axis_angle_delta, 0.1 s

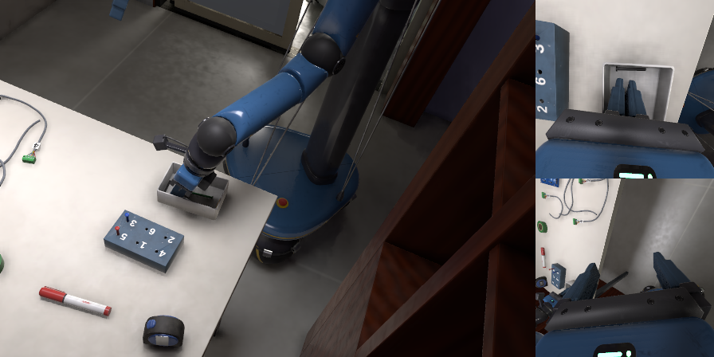R 612 -19 201, 41 28 -87, -10 -93 -35, 94. L 535 420 21, 28 -14 -95, -62 -78 -7, 9. Camera 655 1027 884, -30 -55 -78, -95 28 17

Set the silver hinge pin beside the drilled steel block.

left position: 0.0 0.0 0.1; gripper: 0.6
